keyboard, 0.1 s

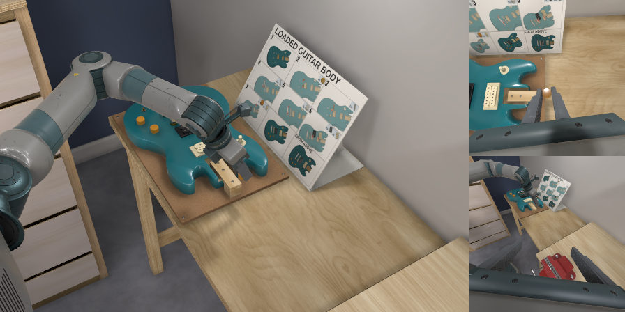R 46 732 373, 11 67 74, 99 3 -17, 128. L 13 977 947, 33 91 24, 61 -1 -79, 23. Base. Camera 1101, -1 70 72, 100 1 0

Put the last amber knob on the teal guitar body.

L> a21 w21 q2 x10
